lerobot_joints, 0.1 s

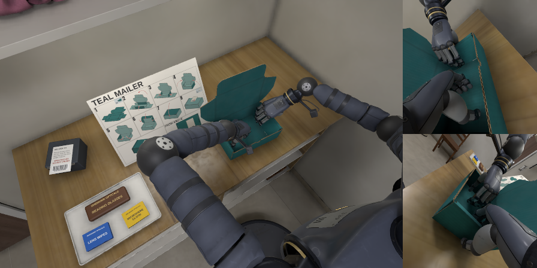R joints 44 40 -51 81 96 -63 -79, 553 -159 25, 20 15 -97, -8 99 13, 30, tips 16 25 124, 21 70 125, 4 70 125, -12 67 122, -28 67 109. L joints 91 20 -127 92 76 -17 14, 514 -12 18, 5 1 -100, -36 93 0, 51, tips 15 -14 125, 21 -80 126, 4 -81 125, -12 -81 121, -28 -83 109. Torso joints 758. Base. Camera 146 311 870, 47 -19 -86, -39 -92 -1
{"right_j1.pos": 43.8, "right_j2.pos": 40.1, "right_j3.pos": -51.0, "right_j4.pos": 80.9, "right_j5.pos": 95.9, "right_j6.pos": -63.3, "right_j7.pos": -79.1, "right_grip.pos": 31, "right_thumb_x.pos": 15.6, "right_thumb_y.pos": 24.8, "right_thumb_z.pos": 124.0, "right_index_x.pos": 21.3, "right_index_y.pos": 69.7, "right_index_z.pos": 125.1, "right_middle_x.pos": 4.1, "right_middle_y.pos": 70.1, "right_middle_z.pos": 125.0, "right_ring_x.pos": -12.3, "right_ring_y.pos": 66.7, "right_ring_z.pos": 121.6, "right_little_x.pos": -27.8, "right_little_y.pos": 67.0, "right_little_z.pos": 109.4, "left_j1.pos": 91.4, "left_j2.pos": 19.6, "left_j3.pos": -126.5, "left_j4.pos": 92.1, "left_j5.pos": 75.7, "left_j6.pos": -17.3, "left_j7.pos": 14.4, "left_grip.pos": 54, "left_thumb_x.pos": 15.1, "left_thumb_y.pos": -13.8, "left_thumb_z.pos": 124.8, "left_index_x.pos": 21.2, "left_index_y.pos": -79.9, "left_index_z.pos": 125.5, "left_middle_x.pos": 3.6, "left_middle_y.pos": -80.6, "left_middle_z.pos": 125.0, "left_ring_x.pos": -12.3, "left_ring_y.pos": -80.8, "left_ring_z.pos": 121.3, "left_little_x.pos": -27.7, "left_little_y.pos": -82.7, "left_little_z.pos": 109.4, "t1.pos": 758.4, "forward.pos": 0.0, "left.pos": 0.0, "turn_left.pos": 0.0}

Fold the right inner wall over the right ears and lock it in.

{"right_j1.pos": 43.8, "right_j2.pos": 39.8, "right_j3.pos": -51.0, "right_j4.pos": 80.0, "right_j5.pos": 96.1, "right_j6.pos": -63.5, "right_j7.pos": -79.6, "right_grip.pos": 25, "right_thumb_x.pos": 15.6, "right_thumb_y.pos": 31.8, "right_thumb_z.pos": 123.0, "right_index_x.pos": 21.3, "right_index_y.pos": 65.7, "right_index_z.pos": 125.1, "right_middle_x.pos": 4.1, "right_middle_y.pos": 68.1, "right_middle_z.pos": 125.0, "right_ring_x.pos": -12.2, "right_ring_y.pos": 65.5, "right_ring_z.pos": 121.4, "right_little_x.pos": -27.7, "right_little_y.pos": 67.7, "right_little_z.pos": 109.3, "left_j1.pos": 90.3, "left_j2.pos": 19.5, "left_j3.pos": -126.8, "left_j4.pos": 91.1, "left_j5.pos": 75.7, "left_j6.pos": -16.5, "left_j7.pos": 13.9, "left_grip.pos": 52, "left_thumb_x.pos": 17.5, "left_thumb_y.pos": -16.0, "left_thumb_z.pos": 124.9, "left_index_x.pos": 21.5, "left_index_y.pos": -81.0, "left_index_z.pos": 125.7, "left_middle_x.pos": 3.6, "left_middle_y.pos": -80.6, "left_middle_z.pos": 125.0, "left_ring_x.pos": -12.3, "left_ring_y.pos": -80.8, "left_ring_z.pos": 121.3, "left_little_x.pos": -27.8, "left_little_y.pos": -82.8, "left_little_z.pos": 109.4, "t1.pos": 757.8, "forward.pos": 0.0, "left.pos": 0.0, "turn_left.pos": 0.0}
